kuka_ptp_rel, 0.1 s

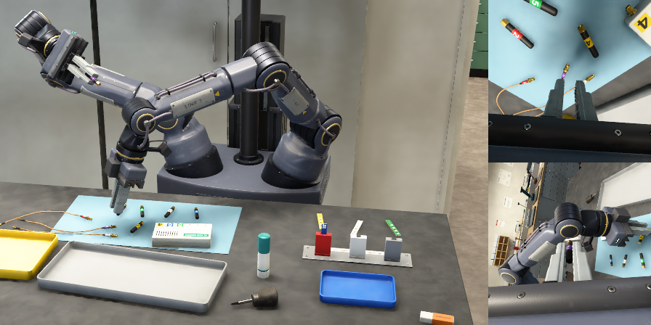R joints 90 54 127 92 -22 70 -156, 414 -281 333, 45 82 -34, 25 -48 -84, 8. L joints -34 60 13 61 -22 60 3, 511 -194 63, 11 -26 -96, 75 66 -9, 14. Torso joints 449. Camera 1938 412 845, -89 -19 -40, -22 98 1

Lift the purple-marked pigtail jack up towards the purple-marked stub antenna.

R: GRIP(0.0)
L: PTP_REL {A1 -0.22, A2 1.39, A3 0.49, A4 -1.46, A5 -0.74, A6 0.70, A7 -3.15}
